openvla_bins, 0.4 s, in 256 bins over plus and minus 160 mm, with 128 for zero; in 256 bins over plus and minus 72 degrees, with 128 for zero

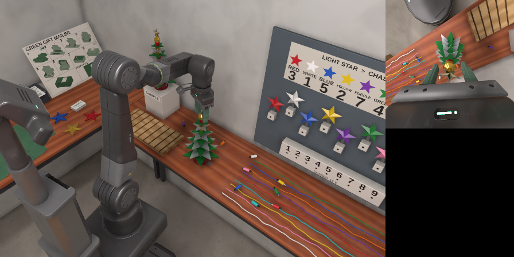R 36 -55 1303, 1 73 68, -43 -61 66, 56. Base. Camera 1112, 0 -73 -68

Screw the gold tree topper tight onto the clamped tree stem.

128 128 128 128 63 68 129 128 128 128
